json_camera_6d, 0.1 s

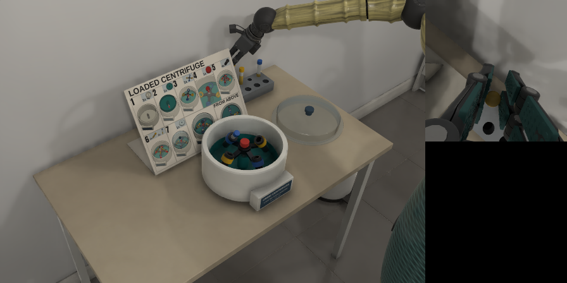R 70 -312 1742, -48 44 76, 47 -60 65, 19. Base. Camera 1146, 1 -72 -69
{"arm": {"position": [0.070, -0.312, 1.742], "rotation": [-0.740, -0.667, -0.089, 0.467, -0.604, 0.645], "gripper": 0.019}, "base": [0.000, 0.000, 0.000]}

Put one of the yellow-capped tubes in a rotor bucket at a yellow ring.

{"arm": {"position": [0.076, -0.350, 1.703], "rotation": [-0.749, -0.645, -0.149, 0.396, -0.617, 0.680], "gripper": 0.014}, "base": [0.000, 0.000, 0.000]}
